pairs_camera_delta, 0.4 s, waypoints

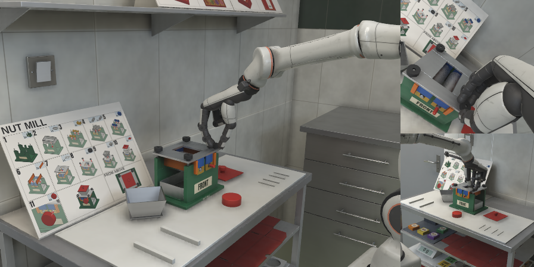R 48 27 1239, -6 95 29, -83 -21 51, 12, tips 17 51 175, 35 80 177, 9 88 178, -15 61 79, -31 60 72. Base. Camera 530, 2 -96 -27

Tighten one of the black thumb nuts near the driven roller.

position x=+0 y=+1 z=+0 rotation rx=-0.3 ry=+10.2 rz=+2.5 grip=-11 thumb thumb_x=+10 thumb_y=+35 thumb_z=-13 index index_x=-4 index_y=-15 index_z=-6 middle middle_x=-1 middle_y=-23 middle_z=-9 ring ring_x=+0 ring_y=+1 ring_z=+0 little little_x=+1 little_y=+0 little_z=+0 | base forward=+0 left=+0 turn_left=+0.0
